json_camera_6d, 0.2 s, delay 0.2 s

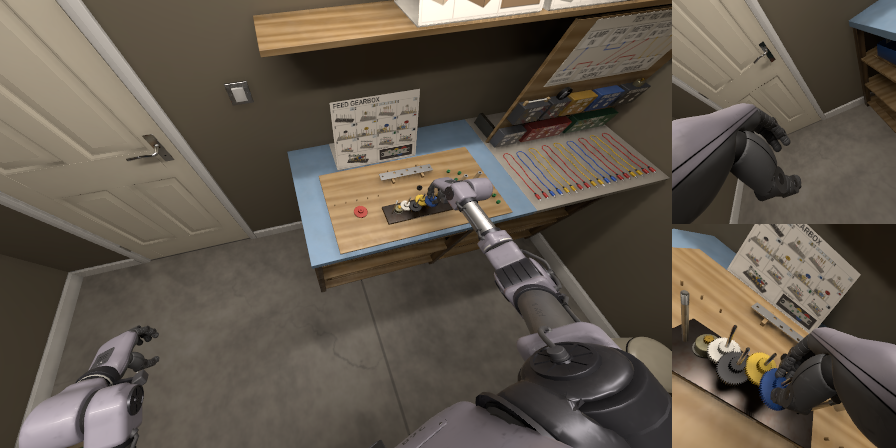R 403 -106 934, -2 46 89, -25 -86 44, 14, tips 16 32 125, 22 60 125, 5 62 124, -12 43 55, -28 40 51. L -477 322 582, 0 47 88, 49 77 -41, 44, tips 15 -18 124, 23 -76 126, 5 -76 125, -13 -76 122, -34 -77 109. Base. Head -29 62. Camera 871, 0 -47 -88
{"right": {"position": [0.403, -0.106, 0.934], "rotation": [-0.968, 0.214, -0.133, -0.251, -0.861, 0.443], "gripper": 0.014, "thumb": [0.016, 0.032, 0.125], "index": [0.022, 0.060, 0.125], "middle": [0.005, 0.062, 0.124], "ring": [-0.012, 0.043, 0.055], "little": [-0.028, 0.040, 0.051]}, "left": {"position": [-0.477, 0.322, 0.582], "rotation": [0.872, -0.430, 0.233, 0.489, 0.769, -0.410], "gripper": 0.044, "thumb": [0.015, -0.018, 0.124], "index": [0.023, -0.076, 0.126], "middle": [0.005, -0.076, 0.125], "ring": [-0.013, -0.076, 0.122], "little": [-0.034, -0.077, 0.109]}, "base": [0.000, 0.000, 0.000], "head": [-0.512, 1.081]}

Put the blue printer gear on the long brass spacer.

{"right": {"position": [0.402, -0.108, 0.930], "rotation": [-0.968, 0.214, -0.132, -0.251, -0.861, 0.443], "gripper": 0.019, "thumb": [0.015, 0.028, 0.124], "index": [0.022, 0.064, 0.126], "middle": [0.005, 0.066, 0.124], "ring": [-0.012, 0.043, 0.055], "little": [-0.028, 0.040, 0.051]}, "left": {"position": [-0.477, 0.322, 0.582], "rotation": [0.872, -0.430, 0.233, 0.489, 0.769, -0.410], "gripper": 0.044, "thumb": [0.014, -0.017, 0.124], "index": [0.024, -0.076, 0.126], "middle": [0.005, -0.076, 0.125], "ring": [-0.014, -0.076, 0.122], "little": [-0.035, -0.077, 0.109]}, "base": [0.000, 0.000, 0.000], "head": [-0.510, 1.079]}
